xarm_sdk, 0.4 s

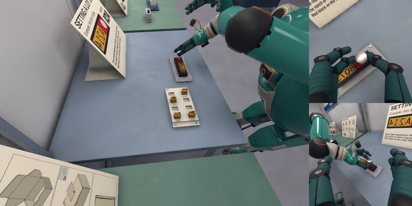R 454 -217 230, 41 88 -23, 85 -46 -23, 126, tips 0 -75 146, 12 74 147, -12 74 147. L 529 -101 81, 70 -10 -71, -37 -90 -23, 27, tips 0 22 145, 12 -29 147, -12 -16 147. Base. Camera 545 587 495, 10 -63 -77, -99 -16 0
right.set_servo_cartesian([454.2, -217.3, 230.0, -134.8, -70.7, 18.0])
right.set_gripper_position(850)
right.move_thumb(0.0, -74.9, 145.6)
right.move_index(11.5, 73.6, 146.7)
right.move_middle(-11.5, 73.6, 146.7)
left.set_servo_cartesian([529.0, -101.4, 80.7, -162.3, -41.7, -34.2])
left.set_gripper_position(185)
left.move_thumb(0.0, 22.1, 145.4)
left.move_index(11.5, -28.7, 146.9)
left.move_middle(-11.5, -16.2, 146.5)
base.move(0.0, 0.0, 0.0)

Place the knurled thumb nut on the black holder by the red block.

right.set_servo_cartesian([454.1, -217.4, 230.0, -134.8, -70.7, 18.0])
left.set_servo_cartesian([530.0, -101.6, 71.6, -162.0, -42.2, -34.4])
left.set_gripper_position(84)
left.move_thumb(0.0, 14.8, 143.0)
left.move_index(11.5, -29.0, 146.9)
left.move_middle(-11.5, -5.3, 142.3)
base.move(-0.3, 0.1, 0.0)
